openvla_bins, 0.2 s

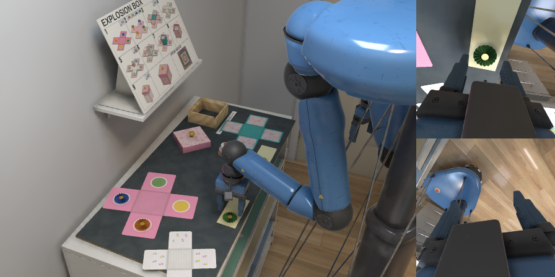R 599 -17 1618, -1 82 58, 84 -31 45, 94. L 73 225 1337, -1 82 57, 93 22 -30, 58. Base. Camera 1881, 1 -82 -58

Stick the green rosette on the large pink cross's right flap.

128 128 128 128 128 128 255 128 139 135 130 129 127 157 128 128 128
